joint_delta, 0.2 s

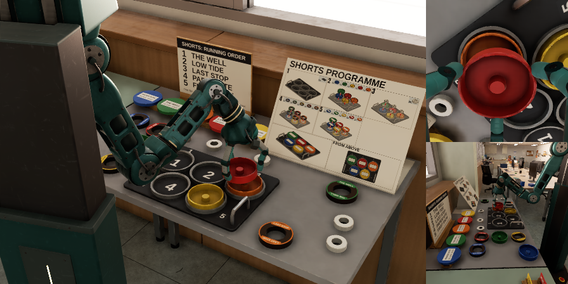R joints 37 12 113 -27 -93 -146, 367 -276 79, 0 -1 -100, -17 99 -1, 93, tips 0 -54 152, 48 27 152, -47 27 152. Torso joints 658. Base. Camera -874 -559 954, 81 24 -53, 26 -96 -2

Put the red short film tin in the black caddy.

R418480521466465550485t500506500i486492498m514492498 B500500500
